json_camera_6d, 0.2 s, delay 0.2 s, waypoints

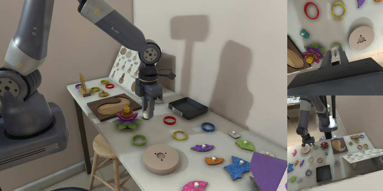R 16 61 699, -1 90 44, 50 38 -78, 26. Base. Camera 1286, 0 -90 -44
{"arm": {"position": [0.016, 0.061, 0.699], "rotation": [0.864, -0.216, 0.454, 0.503, 0.381, -0.776], "gripper": 0.026}, "base": [0.000, 0.000, 0.000]}

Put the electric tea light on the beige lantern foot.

{"arm": {"position": [0.051, 0.121, 0.627], "rotation": [0.865, -0.219, 0.451, 0.502, 0.375, -0.779], "gripper": 0.022}, "base": [0.000, 0.001, 0.000]}
